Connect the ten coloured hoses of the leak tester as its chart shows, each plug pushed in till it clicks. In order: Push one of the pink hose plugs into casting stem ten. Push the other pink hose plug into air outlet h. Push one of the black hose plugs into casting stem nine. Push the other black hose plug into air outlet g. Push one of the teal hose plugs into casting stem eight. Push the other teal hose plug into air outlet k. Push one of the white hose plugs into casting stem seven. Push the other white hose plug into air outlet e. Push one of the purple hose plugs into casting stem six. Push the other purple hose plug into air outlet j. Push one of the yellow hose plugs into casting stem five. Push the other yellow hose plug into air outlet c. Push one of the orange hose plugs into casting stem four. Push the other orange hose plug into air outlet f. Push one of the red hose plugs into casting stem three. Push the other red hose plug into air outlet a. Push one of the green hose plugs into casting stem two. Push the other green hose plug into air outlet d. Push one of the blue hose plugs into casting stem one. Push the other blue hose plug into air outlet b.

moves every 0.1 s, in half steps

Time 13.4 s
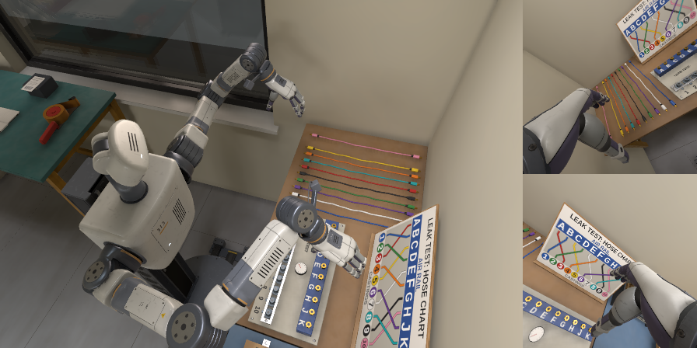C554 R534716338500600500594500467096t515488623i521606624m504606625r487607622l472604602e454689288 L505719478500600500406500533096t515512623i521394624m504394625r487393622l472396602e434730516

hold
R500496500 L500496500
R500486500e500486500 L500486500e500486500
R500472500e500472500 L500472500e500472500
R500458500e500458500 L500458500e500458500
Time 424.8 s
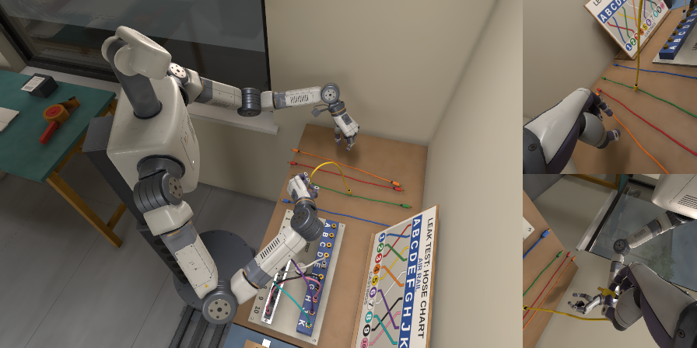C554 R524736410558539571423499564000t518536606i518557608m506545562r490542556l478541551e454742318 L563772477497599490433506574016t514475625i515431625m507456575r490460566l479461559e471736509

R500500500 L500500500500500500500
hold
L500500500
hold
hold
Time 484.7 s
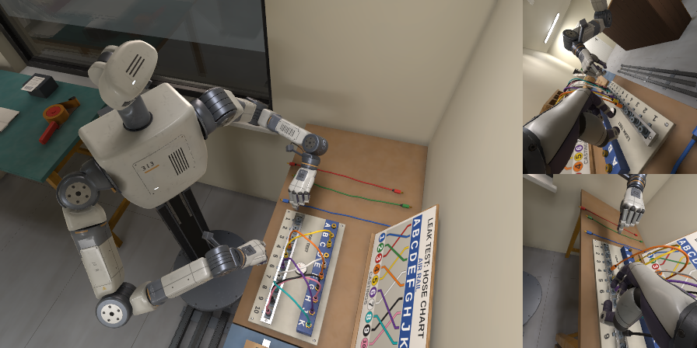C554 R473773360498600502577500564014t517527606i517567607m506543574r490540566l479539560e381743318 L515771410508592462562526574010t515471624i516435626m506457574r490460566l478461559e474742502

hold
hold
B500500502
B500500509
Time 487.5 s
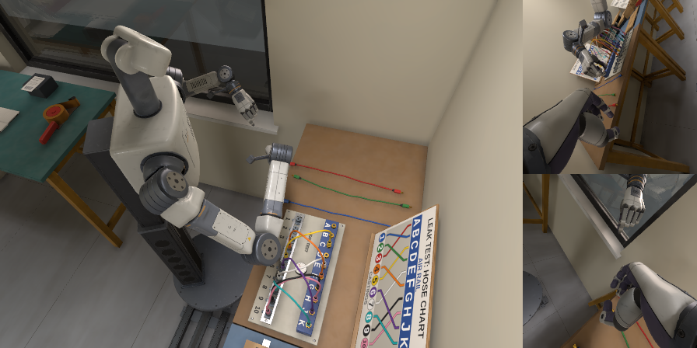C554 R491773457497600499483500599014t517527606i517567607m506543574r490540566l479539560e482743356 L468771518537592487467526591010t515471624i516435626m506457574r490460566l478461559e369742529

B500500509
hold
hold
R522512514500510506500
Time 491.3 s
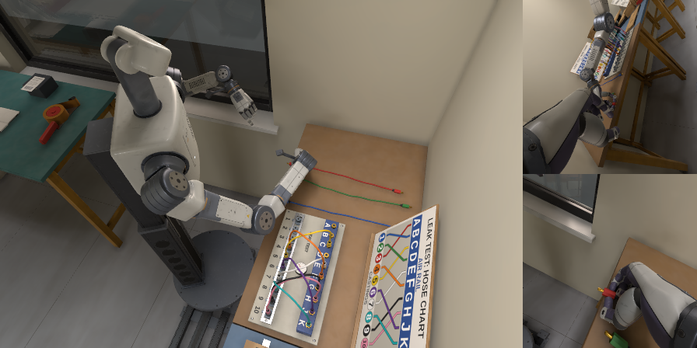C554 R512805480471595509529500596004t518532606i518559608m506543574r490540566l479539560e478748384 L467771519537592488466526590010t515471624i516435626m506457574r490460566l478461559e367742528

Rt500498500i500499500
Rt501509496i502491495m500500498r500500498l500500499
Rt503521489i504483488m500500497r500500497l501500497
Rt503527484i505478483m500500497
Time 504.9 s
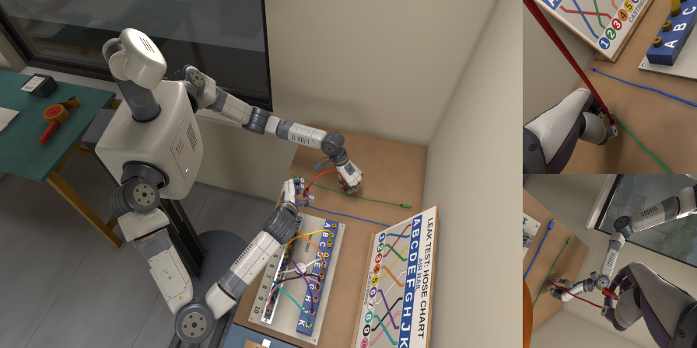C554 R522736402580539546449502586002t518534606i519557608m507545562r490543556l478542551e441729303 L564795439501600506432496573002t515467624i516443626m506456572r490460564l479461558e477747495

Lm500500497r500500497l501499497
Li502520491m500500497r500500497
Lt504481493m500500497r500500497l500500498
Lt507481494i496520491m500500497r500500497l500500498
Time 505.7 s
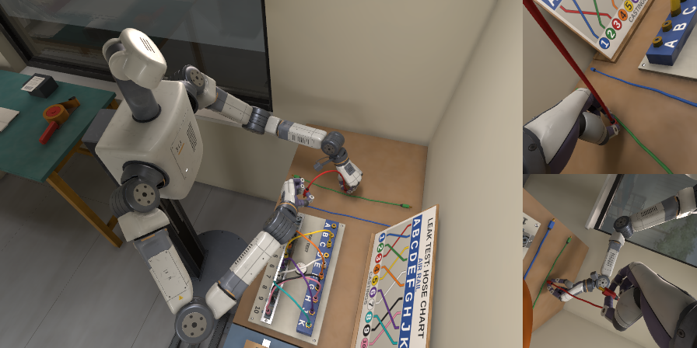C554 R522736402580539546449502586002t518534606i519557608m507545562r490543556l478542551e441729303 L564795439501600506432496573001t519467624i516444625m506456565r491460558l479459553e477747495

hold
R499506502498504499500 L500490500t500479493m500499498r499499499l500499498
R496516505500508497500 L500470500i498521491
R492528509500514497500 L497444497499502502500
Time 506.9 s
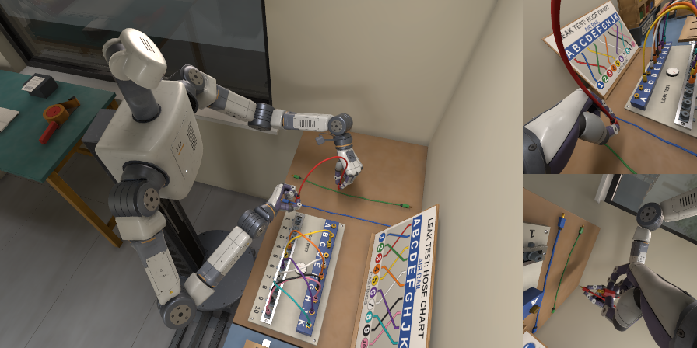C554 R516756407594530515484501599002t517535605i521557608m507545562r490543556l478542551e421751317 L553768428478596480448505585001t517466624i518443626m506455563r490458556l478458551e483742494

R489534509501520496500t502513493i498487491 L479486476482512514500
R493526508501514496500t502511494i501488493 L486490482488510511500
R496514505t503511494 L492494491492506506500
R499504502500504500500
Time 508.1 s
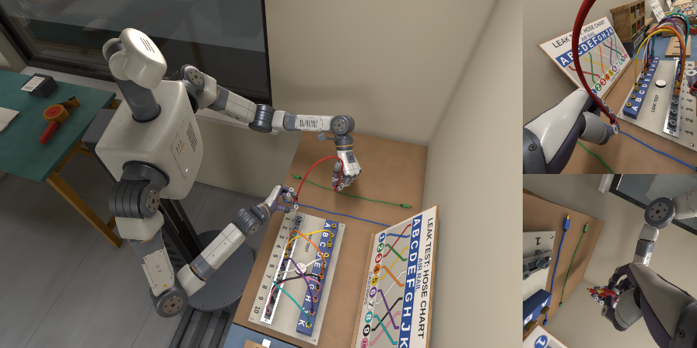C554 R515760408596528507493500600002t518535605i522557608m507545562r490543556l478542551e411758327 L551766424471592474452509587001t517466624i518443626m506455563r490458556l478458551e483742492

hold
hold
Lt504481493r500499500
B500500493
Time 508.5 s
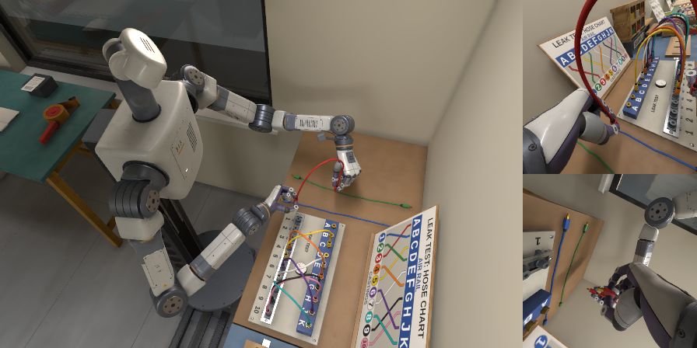C554 R515760408596528507493500600002t519535605i521557608m507545562r490543556l478542551e411758327 L551766424471592475452509587001t518466624i518443626m506455563r490457556l478458551e483742492

B500500477
B500500458
B500500446
B500500446
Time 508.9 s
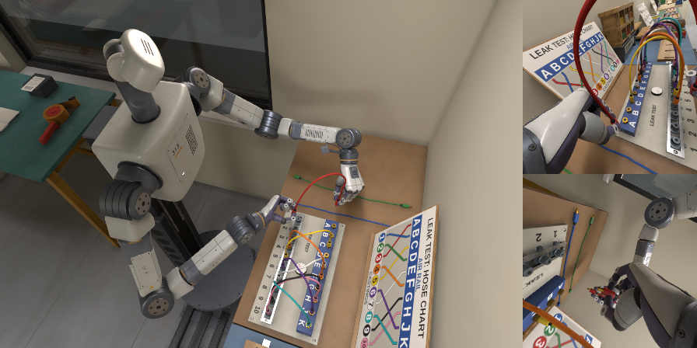C554 R512760397596528497503500600002t519535605i521557608m507545562r490543556l478542551e401758327 L550766409469592477461509592002t519466624i518443626m506455563r490457556l478458551e490742483

B500500456
B500500475
Rt503511495
Rt500513494 Lt501481493
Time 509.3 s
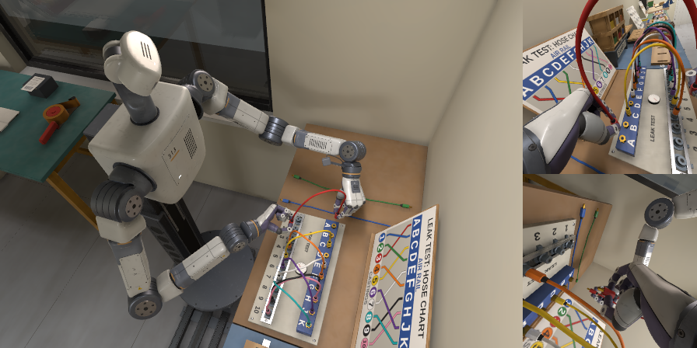C554 R510760387595528489511500599002t520534606i521557608m507545562r490543556l478542551e393758327 L548766396467592481469509595002t519466624i518443626m506455563r490457556l478458551e495742475

hold
R500500500
L500500497
hold
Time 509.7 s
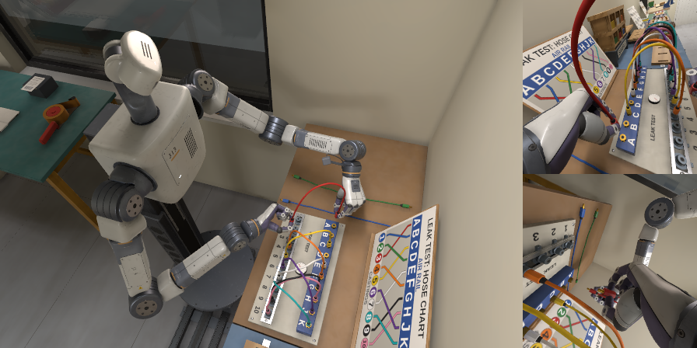C554 R510760387595528489511500599002t517535606i521557608m507545562r490543556l478542551e393758327 L548766397467592480469509595002t519466624i518443626m506455563r490457556l478458551e494742475

hold
hold
hold
hold
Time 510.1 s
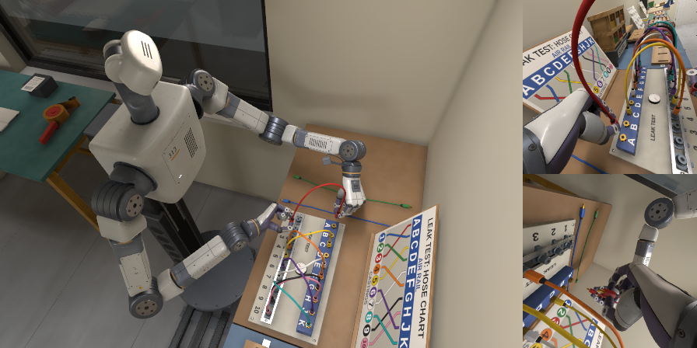C554 R510760387595528489511500599002t517535606i521557608m507545562r490543556l478542551e393758327 L548766397467592480469509595002t519466624i518443626m506455563r490457556l478458551e494742475

Re513488477
Re524474455 Lt500481493
Re532466443
Re535464445
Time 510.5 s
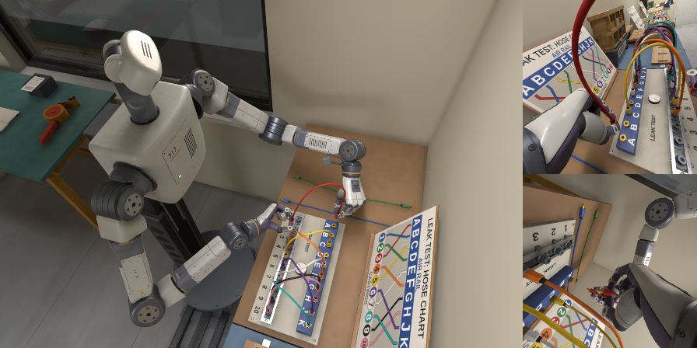C554 R510760387595528489511501599002t517535606i521557608m507545562r490543556l478542551e397754320 L548766397467592480469509595001t518466624i518443626m506455563r490457556l478458551e494742475

Re535464448
Re535464454
Re536462457
Re536462459
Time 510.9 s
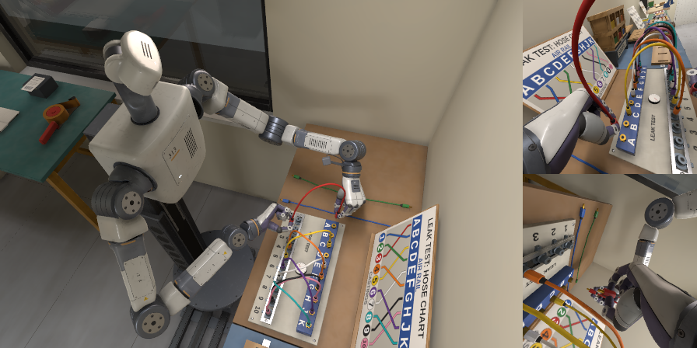C554 R510760387595528489511501599002t517535606i521557608m507545562r490543556l478542551e404747311 L548766397467592480469509595001t518466624i518443626m506455563r490457556l478458551e494742475

Re539460462
R500502500e536464468
R500512503500512500500e514500502 L496508502
R499524507500528500500e486544546 L492518503
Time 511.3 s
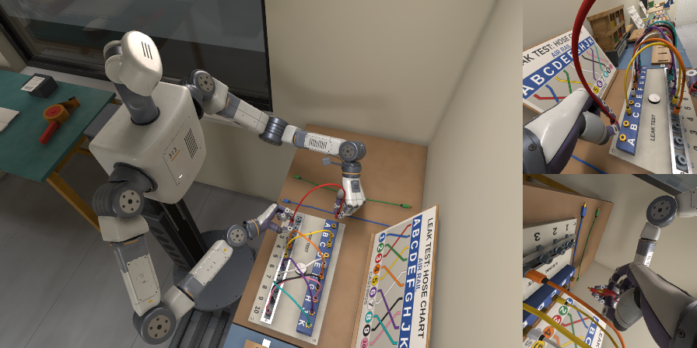C554 R510761387595528487513501599002t517535606i521557608m507545562r490543556l478542551e409742306 L548766396467592480469509595001t518466624i518443626m506455563r490457556l478458551e494742475

R496534510500540500500t502514493i500485492e466574584 L489526504
R496538510500546500500e458578602 L492524503
R498540509500546500500t503517490i501483489e461572607 L496524502
R499538507500544500500t504520488i504481486e468560605 L500522500
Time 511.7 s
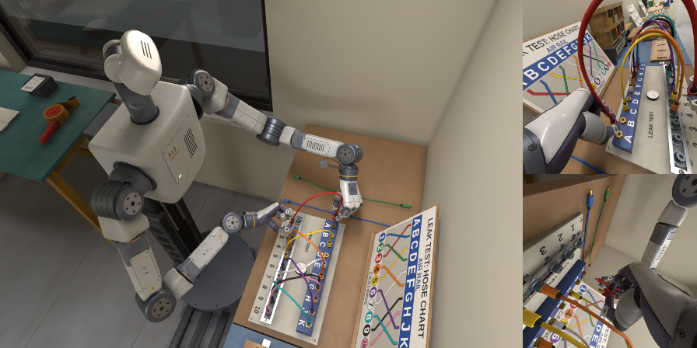C554 R509769388586528458544500590002t517535606i519557608m507545562r490543556l478542551e403756323 L547771397467592480469509595001t518466624i518443626m506455563r490457556l478458551e492744476

R500534506500540500500t504522486i505478484e475548595 L500522500
R500532506500536500500t504524484i505477482e481536588 L498520499
R499536504500530500500t503522487i505479485e486526573 L497518500
R500542503500522500500 L497514500
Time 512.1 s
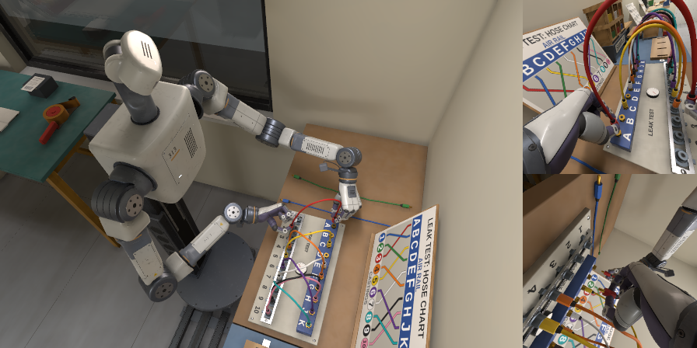C554 R509776388575528440563500578001t517535605i519557608m507545562r490543556l478542551e399763340 L546775397467592480469509595001t518466624i518443626m506455563r490457556l478458551e491745476

R503548500500514500500t503518490i504482488m500500499r500501499l500500499 L499512502
R507546498t502513493i503486491 L500512500
R506540500t502512494i503487492 L500510500
R504530498l501500500 L500508500
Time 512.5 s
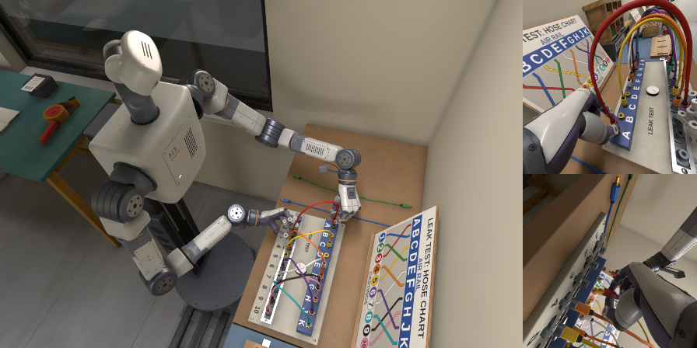C554 R510783388572528437566500575002t517535606i518557608m507545562r490544555l477542550e398765345 L546777397467592480469509595001t518466624i518443626m506455563r490457556l478458551e491746476

R501518498
L500502500
hold
hold
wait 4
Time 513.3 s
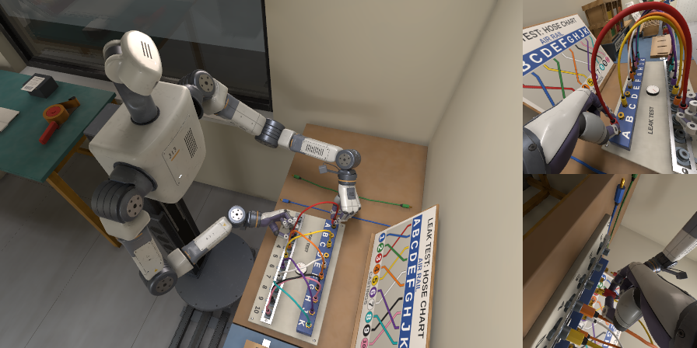C554 R510785388572528437566500575002t517534606i518557608m507545561r490544555l478543550e398765345 L546778397467592480469509595001t518466624i518443626m506455563r490457556l478458551e491746475

R500506500496502489500 L501504498502498494500t500481494i502522490
R500510500494502479500 L503508500503498487500
R499512502494500479500 L503510500503498487500
R499506502
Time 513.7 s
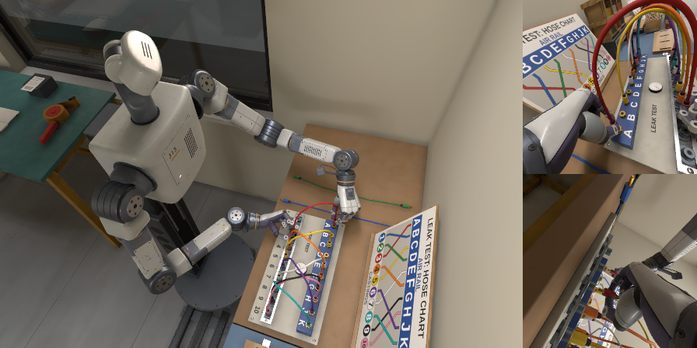C554 R510786387574519436566495575002t517534606i518557608m507545561r490544555l478543550e397765347 L547779397473594481468509594002t517467625i516444626m506455563r490457556l478458551e490747476

R500504500498500496500 L500504500
R501504498 L500504500
R500510500500500497500 L498508499500500497500
R497514500500500494500 L498510499t500480492i504520491
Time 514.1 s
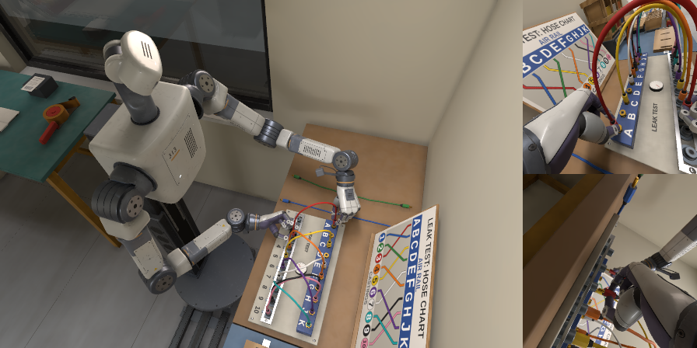C554 R510787387575517435566494575002t517534606i518557608m507545561r490544555l478543550e397765347 L547780397474595482468510594002t517467625i516444626m506455563r490457556l478458551e489747477

R497512500500500494500t501513493i503486491m500500501r500499501l500499501 L498508499500500497500
hold
R500504500t501514493i503485491
Rt502517491i504483489
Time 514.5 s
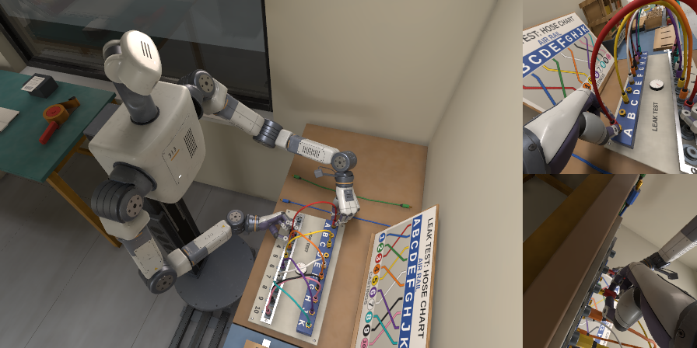C554 R510789388575515435566493575002t516535606i519557608m507545562r490543556l478542551e397765347 L547781397475595482468510594002t517467624i516444625m506455563r490457556l478458551e489747477

Rt502519489i504480486
Rt503522487i505478484
Rt503523485i505477482
Rt504525483i506475480 Lt499480493
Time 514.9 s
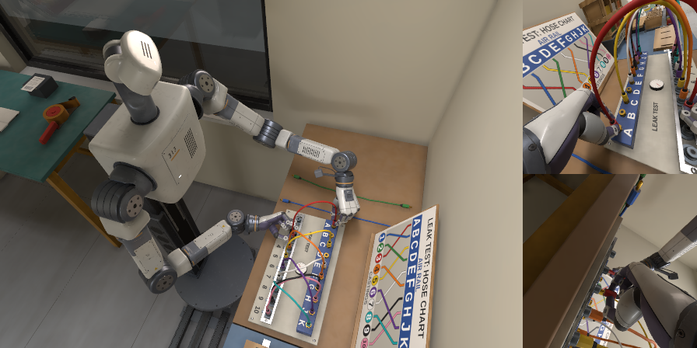C554 R510789388575515435566493575001t515535606i519557608m507545562r490543556l478542551e397765347 L547781397475595482468510594002t517467624i516444625m506455563r490457556l478458551e489747477

Ri506474479
Rt505525483
Lt500479492i504521490
L498504499503500497500t502468485i507532482l500500501
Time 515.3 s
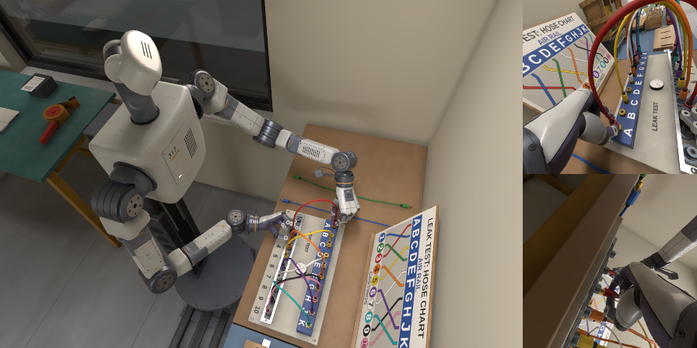C554 R510789388575515435566493575000t515536605i519557608m507545562r490543556l478542551e397765347 L547781397475595482468510594002t516467624i516444625m506455563r490457556l478458551e489747477

L500506497505498497500t503462481i508537477
L498506496505498497500t503461480
L500506497
hold
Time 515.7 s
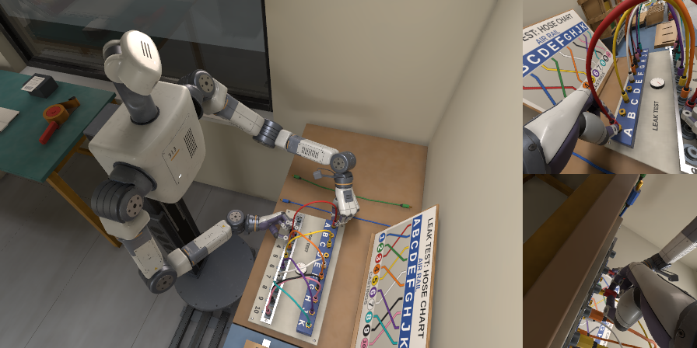C554 R510789388575515435566493575000t515536605i519557608m507545562r490543556l478542551e397765347 L547781397477596484468508594001t516466624i516444625m506455563r490457556l478458551e489747477

hold
hold
R498508496503500500500 L498510499
R497516492507500498500 L499518502
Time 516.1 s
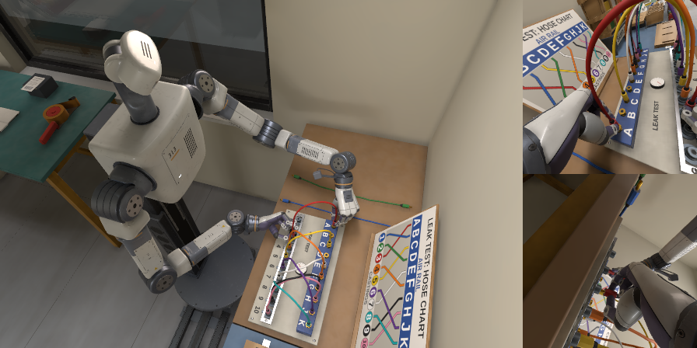C554 R510789388575515436566491575000t515536605i519557608m507545562r490543556l478542551e397765347 L547782397477596484468508594001t516466624i516444625m506455563r490457556l478458551e489747477

R496520489 L499524502
R495524488 L499526502
R498524487 L500530503
R496524489500500503500t506522486i507472476 L499532504t502463481i508538476l501500499
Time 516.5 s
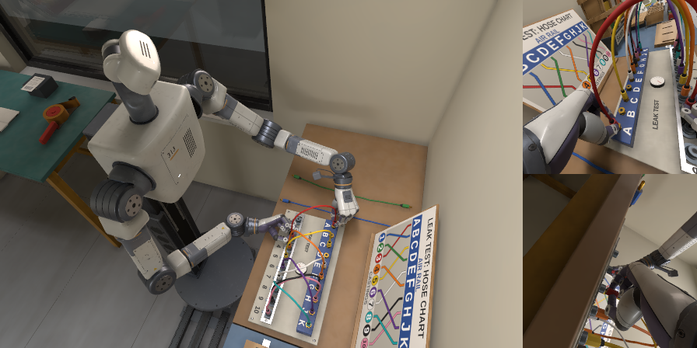C554 R509791386575515436566488574000t514539603i518559609m507545562r490543556l478542551e397765346 L547783397478596483468509594001t517465624i516444625m506455563r490457556l478458551e488748477

R496526489 L497534503t504462480i508537477
R496528489t506520488i507471475 L497536503
R498528487t508521486i507472478 L499530504
R498528485 L499530507
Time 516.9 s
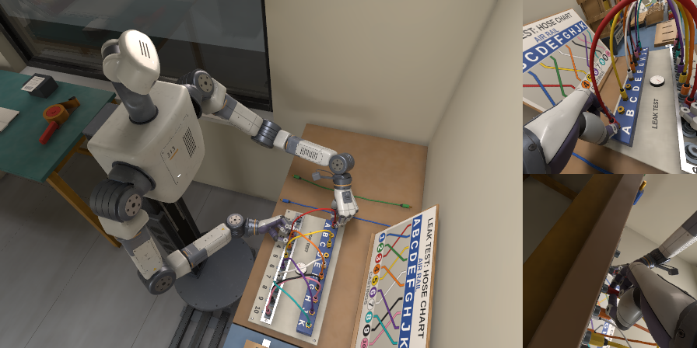C554 R509792386575516436566488574000t513540603i518561609m507545562r490543556l478542551e397765346 L546784397478596482468510594000t517464623i516442626m506455563r490457556l478458551e488748477

R495526488 L502530507
R492522491
R494522495 L503528500
R497522497 L501526498
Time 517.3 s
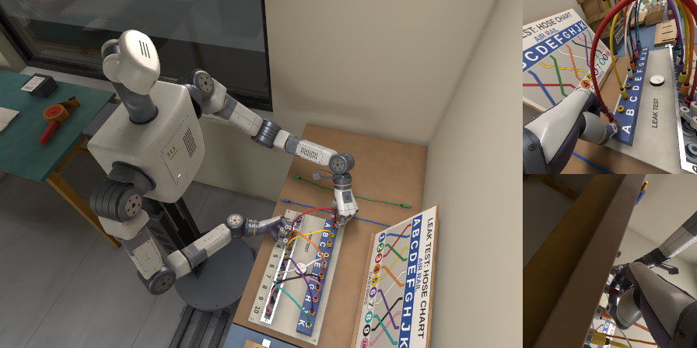C554 R509793386575516436566488574000t514541603i518562609m507545562r490543556l478542551e397765346 L547784397478596483468510594000t518463623i516442626m506455563r490457556l478458550e488748477

R500522497 L501522498
R502518494 L501518498
R504510498 L501514498
R503502503 L500512497
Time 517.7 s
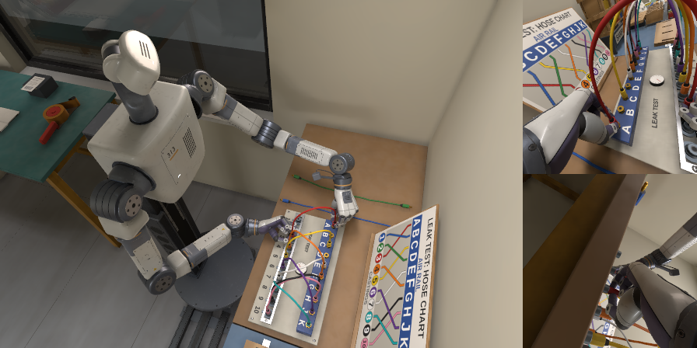C554 R509793386575516436566489574000t514541603i518561609m507545562r490543556l478542551e397765346 L547784397477596483468509594000t517463623i516442626m506455563r490457556l478458550e488748477

R503500503
L501512498
hold
hold
R502502501t503511494i503483491 L501506498t501481493i504522491
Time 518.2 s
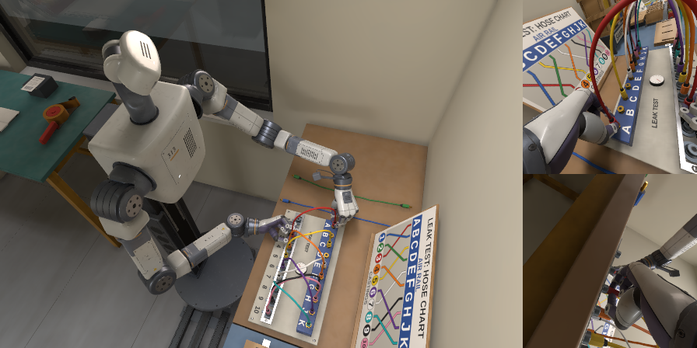C554 R509792386575516436566490574000t515540603i518561609m507545562r490543556l478542551e397765346 L547784397477596484468508594000t517463623i516442626m506455563r490457556l478458550e488748477

R500500500t499500500i500499500 L500502500t499500500i500501500
R500500500500502500500t500498500i499502500 L500500500t500502500i500498500
Rt500496500i498504499 Lt500503500i500496500
R501500498t501491502i499507498m500499503r500499502l500500501 Lt500506500i500494499m500500502r500501502l500501501
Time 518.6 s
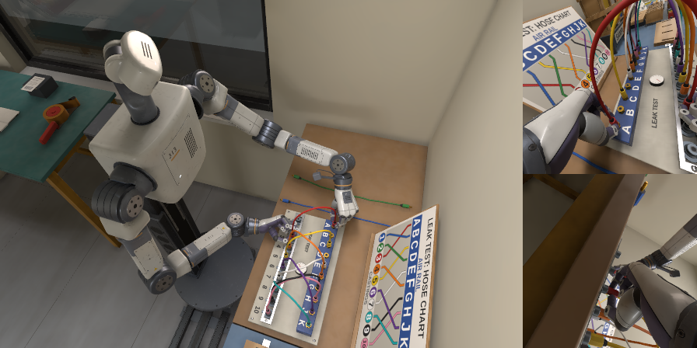C554 R509792386574516435567490574004t515536603i518564609m507545562r490543556l478542551e397765347 L547784397477596484468508594005t517467623i516438626m506455563r490457556l478458551e488748477

R499500502t502488504i499506498m500499506r500497503l501497503 L502500501t499507500m500503504r500502504l500502505
R482494514t502492503i499503499r500498506l501499504 L513492509t498504501i499497500m500501507l500501504
R466488529502498501500i500499499m500500506r500499504l501498504 L530480521m500500504r500501507l501502504
R456478541505496510500i500498500m500500506r500500503l501500505 L547464531499502502500i500501500m500500503r500501505l501501504
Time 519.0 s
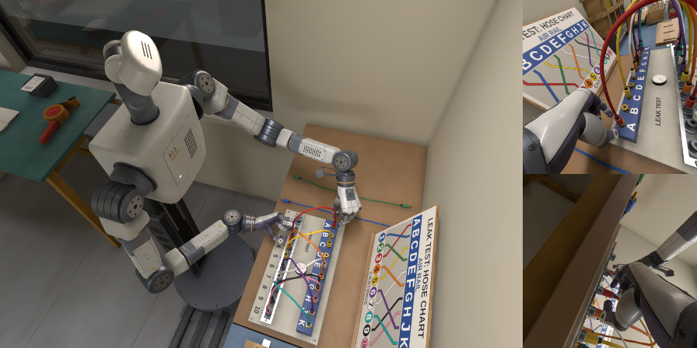C554 R505791390575517436566490574014t517527607i517568608m507544570r490540561l478539555e394765347 L550782400477596484468508594011t515472624i515434626m507457569r490459563l479461556e489747477

R456472541510494519500t501500500m500499505r500500502e465500509 L558452537498506506500m500500502r500501505l501501504
R469466532516492530500r500500502e476498503 L567440548496510510500r500500502
R484466521519490538500r500500502l500500502e498498487 L562436560497514513500m500500502
R494466513523488544500r500500502 L528450580496514507500m500500502l500500501
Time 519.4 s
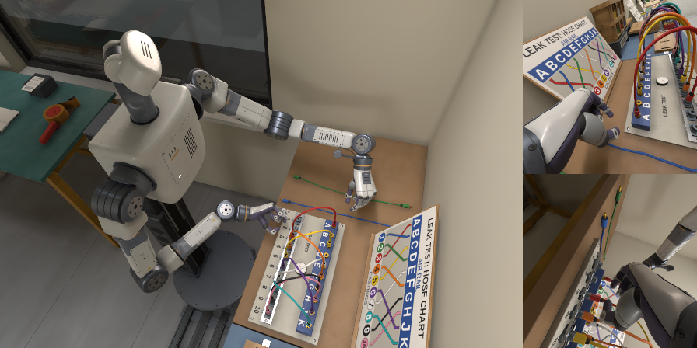C554 R499785396572540443564495577013t517527607i517567608m507543574r490540564l479539559e390765348 L561770410469594484474508596010t515472624i515435626m507457571r490460566l479461559e499737476

R497466513524486545500r500500502 L483470597494514498500m500500502
R495466514524486545500r500500502 L440492604495512485500m500500502
R493470517523486544500 L415500596493512475500m500500502
R494474516523486544500 L404506588494512471500m500499502
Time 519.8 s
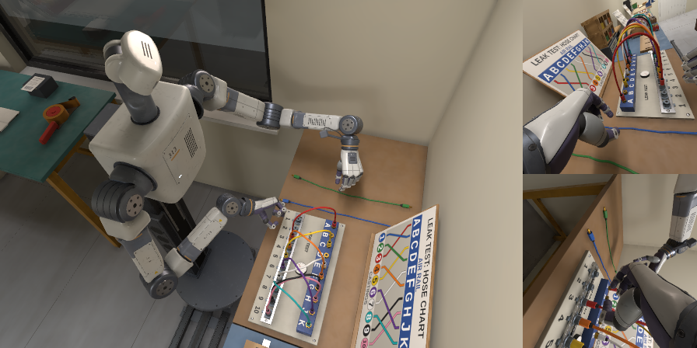C554 R498780399561567458556501583013t517527606i517567608m507543574r490540566l479539560e399764343 L550768429479596482484515598010t515472624i515435626m507457573r490460566l479461559e491741494

R497476513524488545500 L403508585492514469500
R498476511524488545500 L403508585492514469500
R498478514524488545500 L405508587492514469500
R498480514524486545500 L405508587494512471500
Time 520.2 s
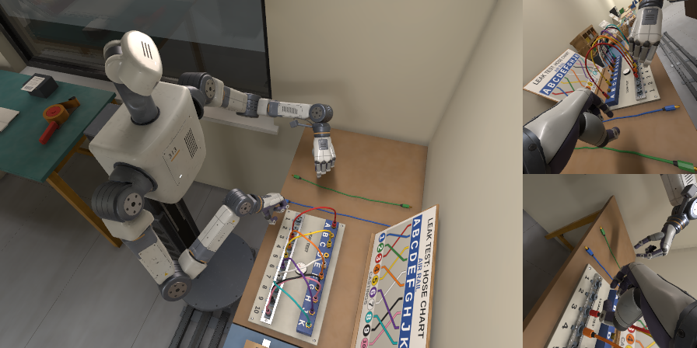C554 R497776402540588474548504587013t517527606i517567608m507543574r490540566l479539560e411762340 L532769446499598479496521598011t515472624i515435626m507456574r490460566l479461559e469745515

R498484514524488545500 L406508585494512471500e372494576
R498484511524488542500 L411508579493512472500
R498486511522488541500e555478489 L418508575493512475500
R499488510521490537500e555472477 L428508567496510478500
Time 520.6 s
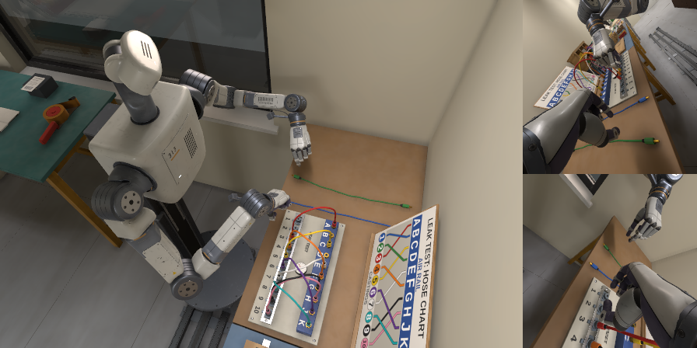C554 R495773405515598491540502592013t517527606i517567608m507543574r490540566l479539560e422759340 L516770461516595474508525596011t515472624i515435626m507456574r490460566l479461559e444744528

R501490508516492533500e547476483 L437508559496508480500
R499492507513492528500e532486497 L448508550496506483500
R500492506511494521500e527486497 L456506541496506486500
R500496503508496512500e518490492 L473504524
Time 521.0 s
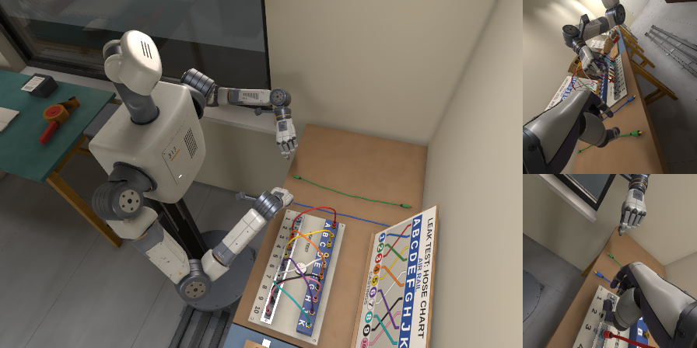C554 R494772407498600500535501594013t517527606i517567608m507543574r490540566l479539560e430755338 L506771470526592470515526595011t515472624i515435626m507456574r490460566l479461559e426742530

L488502511
hold
L503500500
hold
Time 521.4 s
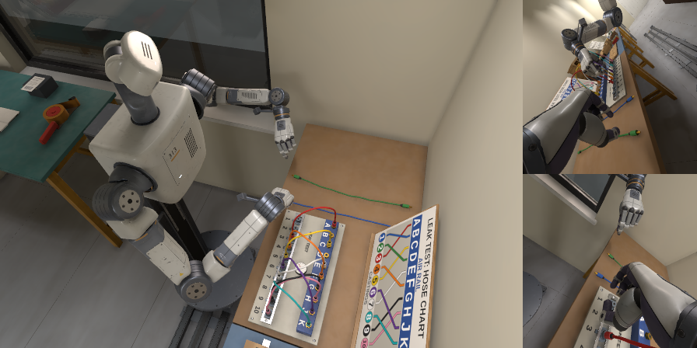C554 R494772407497600501535500594013t517527606i517567608m507543574r490540566l479539560e431754337 L506771471526592470516526595011t515472624i515435626m507456574r490460566l479461559e424742530

B500500505
B500500517
B500500535
R500500503 B500500552
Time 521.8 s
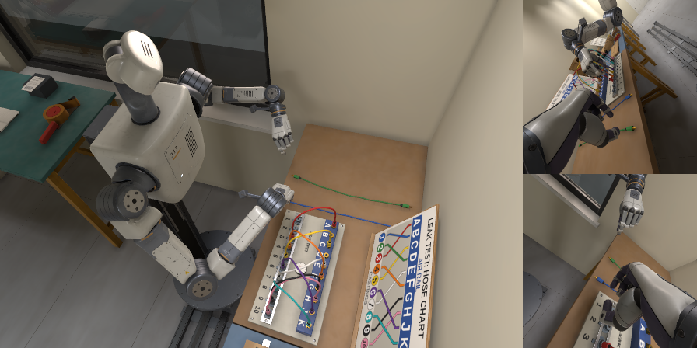C554 R495772413497600501528500596013t517527606i517567608m507543574r490540566l479539560e435754338 L503771478527592472509526596011t515472624i515435626m507456574r490460566l479461559e419742532

B500500563
B500500567
B500500564
B500500557
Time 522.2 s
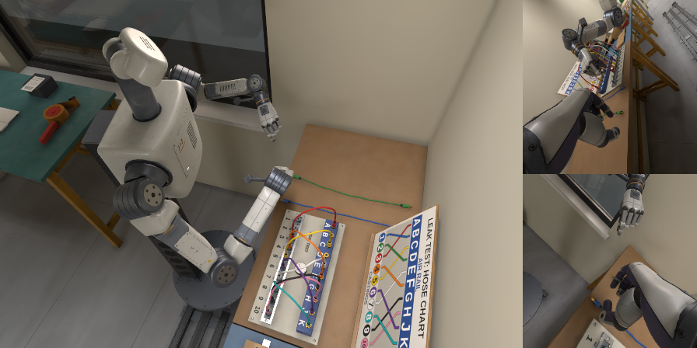C554 R495772432497600500510500600013t517527606i517567608m507543574r490540566l479539560e450754347 L491771496532592478491526596011t515472624i515435626m507456574r490460566l479461559e399742533

B500500542
B500500524
hold
hold
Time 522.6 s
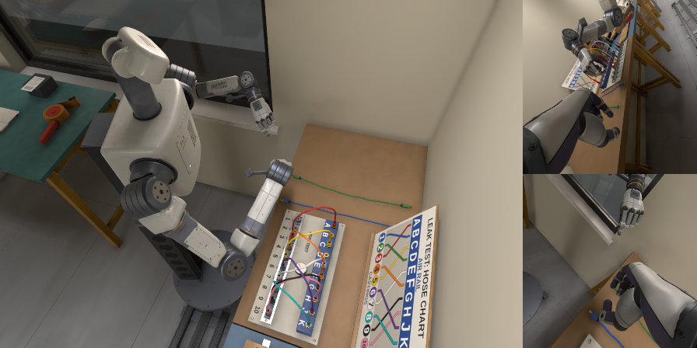C554 R495772438497600500504500600013t517527606i517567608m507543574r490540566l479539560e456754351 L486771502534592480485526595011t515472624i515435626m507456574r490460566l479461559e390742533

hold
hold
hold
hold
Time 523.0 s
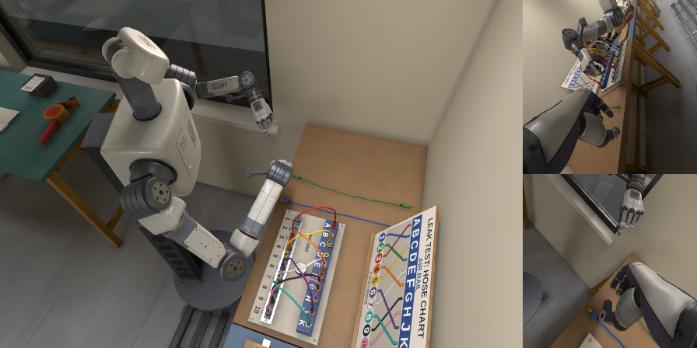C554 R495772437497600500504500600013t517527606i517567608m507543574r490540566l479539560e456754351 L486771502533592480485526595011t515472624i515435626m507456574r490460566l479461559e390742533

R521512516502510507500e518490500
R544524531504520511500e529486515
R568536547505530518500
R576542556506534521500
